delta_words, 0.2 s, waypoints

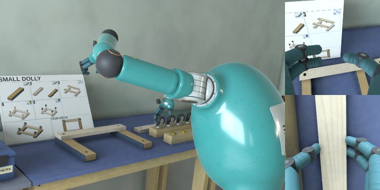R 151 515 1839, -19 97 -17, -68 0 74, 42, tips 0 -29 145, 12 30 146, -12 30 146. L -210 224 1559, -35 71 61, 87 0 49, 34, tips 0 26 130, 12 -25 131, -12 -24 130. Base. Camera 535, 2 19 98, 100 -9 0

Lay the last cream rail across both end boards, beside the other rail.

R up 12 near 1 tipaway 0 close 15t500533486i500472491m500473491 L close 1t500499500i500500500m500500500 B500500500
